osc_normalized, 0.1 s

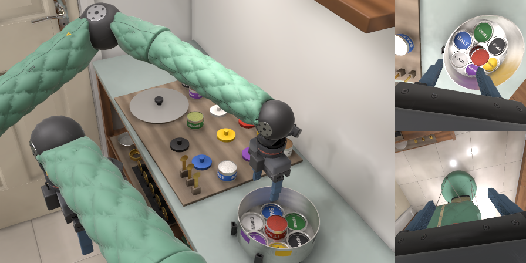R 348 -101 261, 0 0 -100, 0 -100 0, 110. L 811 -71 127, 1 0 -100, -1 -100 0, 69. Base. Camera 283 -725 975, 35 69 -63, 89 -45 1

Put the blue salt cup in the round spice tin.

[0.000, 0.000, 0.000, 0.000, 0.000, 0.000, -1.00, -0.008, 0.149, 0.000, 0.000, 0.000, 0.000, -0.35, 0.000, 0.000, 0.000]
